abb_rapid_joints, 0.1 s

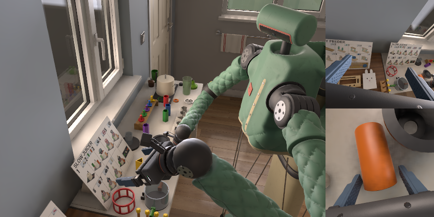R joints 16 44 -58 126 -162 92 80, 503 -166 27, 29 -9 -95, -29 -96 0, 75. L joints 10 74 22 115 -79 72 -6, 662 549 655, 66 -49 -57, -54 -83 10, 110. Torso joints 860. Base. Camera 614 1144 1230, -4 -83 -55, -100 4 1
T_ROB_R: MoveAbsJ [16.0,43.6,-57.8,126.3,-161.9,91.5,80.4], vmax, fine, tool0;
T_ROB_R: g_MoveTo 75.0;
T_ROB_L: MoveAbsJ [10.3,74.2,22.3,114.6,-79.3,71.6,-5.7], vmax, fine, tool0;
T_ROB_L: g_MoveTo 110.0;
Set_torso [860.2];
Set_base [0.0,0.0,0.0];

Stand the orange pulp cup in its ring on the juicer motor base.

T_ROB_R: MoveAbsJ [15.9,43.7,-57.8,126.4,-162.2,91.4,80.6], vmax, fine, tool0;
T_ROB_R: g_MoveTo 52.0;
Set_base [0.0,0.1,0.0];
